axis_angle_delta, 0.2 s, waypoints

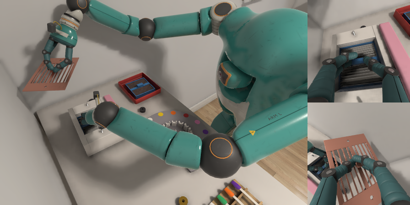R 737 -217 258, 55 45 -70, 78 -58 24, 2, tips 0 -14 145, 12 -6 142, -12 14 146. L 638 -110 79, 20 -68 -71, -98 -8 -21, 19, tips 0 19 145, 12 -11 144, -12 -23 147. Base. Camera 589 418 629, -24 -68 -69, -95 32 2

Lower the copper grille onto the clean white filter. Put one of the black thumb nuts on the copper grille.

right position: 0.0 0.0 0.0; gripper: 0.0; thumb: 0.0 1.3 -0.5; index: 0.0 -0.2 -0.1; middle: 0.0 -1.8 -0.8
left position: 0.0 0.0 0.0; rotation: -0.78 -0.44 0.45 0.7; gripper: 3.0; thumb: 0.0 0.6 0.0; index: 0.0 -0.5 0.0; middle: 0.0 -0.5 0.0
base: 0.0 0.0 0.0
